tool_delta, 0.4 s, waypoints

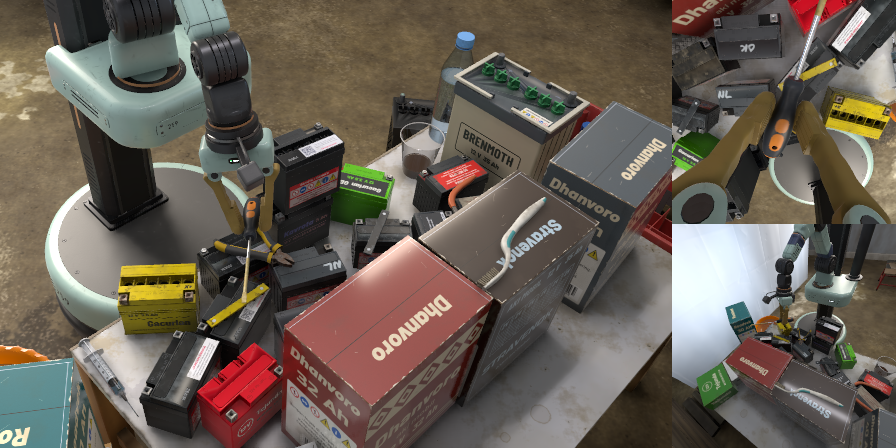R -66 668 649, 15 97 -17, -99 14 -7, 19. Camera 915, 5 72 70, 100 -7 0

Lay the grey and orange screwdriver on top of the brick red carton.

R536404491516509557494
